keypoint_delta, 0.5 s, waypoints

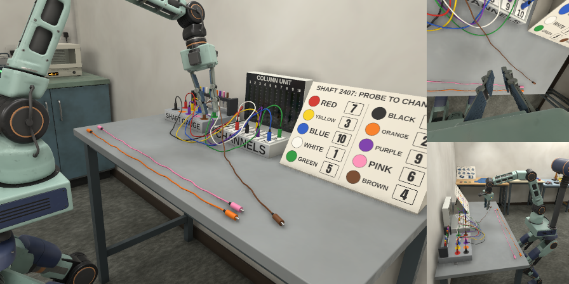R -6 221 976, 23 94 -23, 92 -29 -28, 24. Base. Camera 402, 1 33 95, 100 -3 0

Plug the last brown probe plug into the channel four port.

R568537410492459401497471437 B500500500
